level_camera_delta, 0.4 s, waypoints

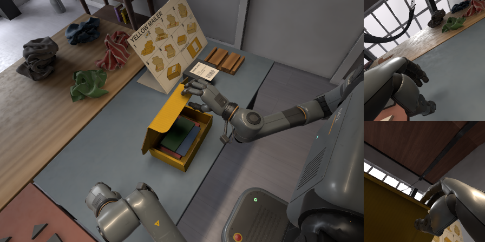R -31 586 479, -75 47 46, -31 -87 37, 36, tips 17 22 123, 26 73 125, 6 76 124, -15 78 120. L -278 667 172, -5 98 18, 86 14 -49, 44, tips 17 -15 124, 26 -75 125, 6 -75 125, -15 -75 121. Base. Camera 794, -8 83 55, 100 10 0

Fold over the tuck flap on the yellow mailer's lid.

R507499550480505486497t500499500i500498500m500496500r500494501 L519472532528489482492t500494500i500504500m500504500r500503500 B500500500
